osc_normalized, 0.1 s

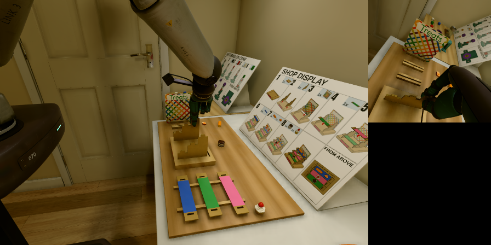R 534 212 100, -6 3 -100, 24 97 2, 0, tips 14 37 125, 23 50 126, 7 54 125, -10 41 62, -22 40 57. Base. Camera 388 -365 392, 17 88 -45, 98 -19 0

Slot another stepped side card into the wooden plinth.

[0.000, 0.001, -0.020, 0.006, 0.004, 0.000, 1.00, 0.000, 0.000, 0.000, 0.000, 0.000, 0.000, 0.000, 0.000, 0.000, 0.000, 0.000, 0.000, 0.000, 0.000, 0.000, 0.000, 0.000, 0.000]
